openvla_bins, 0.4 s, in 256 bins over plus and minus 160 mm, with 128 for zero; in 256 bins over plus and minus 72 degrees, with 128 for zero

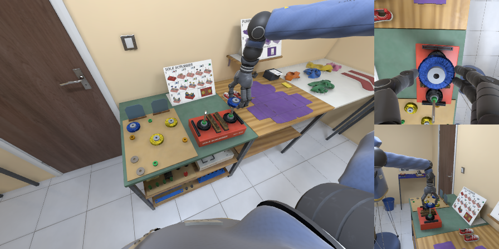R 285 -141 758, 0 68 74, 33 69 -64, 80, tips 0 -53 176, 15 50 178, -15 49 178. Head -12 47. Camera 1452, 0 -68 -73

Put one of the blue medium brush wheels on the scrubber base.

128 133 134 128 128 128 110 128 128 128 128 128 128 128 128 128 128 128
